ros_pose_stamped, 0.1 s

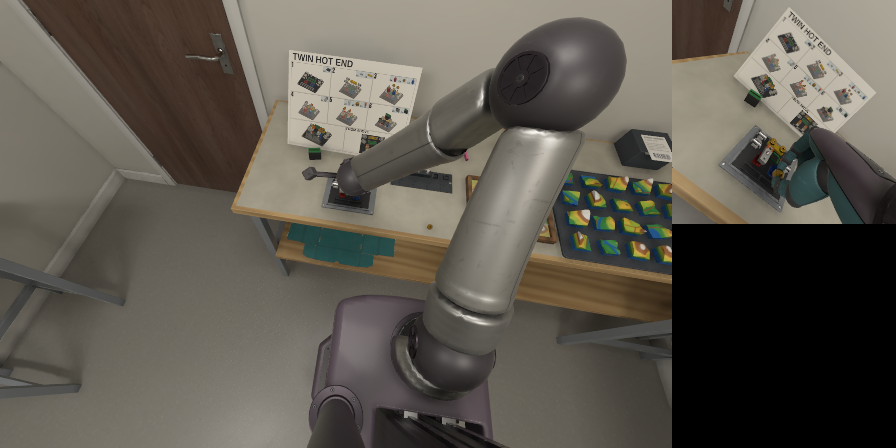R 476 195 128, 3 1 -100, 100 5 3, 3, tips 16 33 124, 16 57 125, 7 45 63, -10 43 56, -22 42 51. Base. Camera 6 163 791, 46 7 -88, 14 -99 0
pose: {position: {x: 0.4760, y: 0.1950, z: 0.1280}, orientation: {x: 0.689, y: 0.724, z: 0.011, w: 0.007}}
gripper: {position: 0.0028}
thumb: {thumb_x: 0.0156, thumb_y: 0.0330, thumb_z: 0.1243}
index: {index_x: 0.0159, index_y: 0.0572, index_z: 0.1254}
middle: {middle_x: 0.0068, middle_y: 0.0446, middle_z: 0.0627}
ring: {ring_x: -0.0098, ring_y: 0.0429, ring_z: 0.0562}
little: {little_x: -0.0217, little_y: 0.0415, little_z: 0.0512}
base: {forward: 0.0000, left: 0.0000, turn_left: 0.000}

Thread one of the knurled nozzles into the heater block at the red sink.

pose: {position: {x: 0.4767, y: 0.1950, z: 0.1301}, orientation: {x: 0.680, y: 0.733, z: 0.010, w: 0.007}}
gripper: {position: 0.0000}
thumb: {thumb_x: 0.0178, thumb_y: 0.0501, thumb_z: 0.1189}
index: {index_x: 0.0187, index_y: 0.0401, index_z: 0.1187}
middle: {middle_x: 0.0068, middle_y: 0.0446, middle_z: 0.0625}
ring: {ring_x: -0.0099, ring_y: 0.0431, ring_z: 0.0561}
little: {little_x: -0.0214, little_y: 0.0415, little_z: 0.0511}
base: {forward: 0.0001, left: 0.0001, turn_left: 0.000}
